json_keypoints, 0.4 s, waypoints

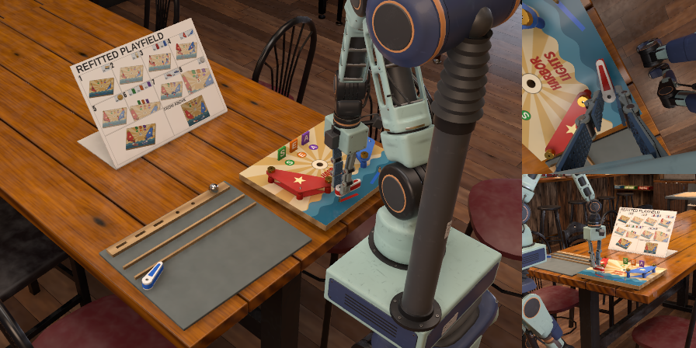R 339 -197 91, 0 0 -100, -97 25 0, 22. Base. Camera -446 907 1154, 55 -57 -61, -72 -69 0
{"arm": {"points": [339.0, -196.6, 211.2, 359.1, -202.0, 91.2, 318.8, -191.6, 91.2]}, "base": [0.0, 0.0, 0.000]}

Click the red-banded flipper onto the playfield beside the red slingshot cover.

{"arm": {"points": [340.3, -198.1, 207.2, 350.0, -200.8, 87.2, 330.7, -195.8, 87.2]}, "base": [-0.1, 0.1, 0.000]}
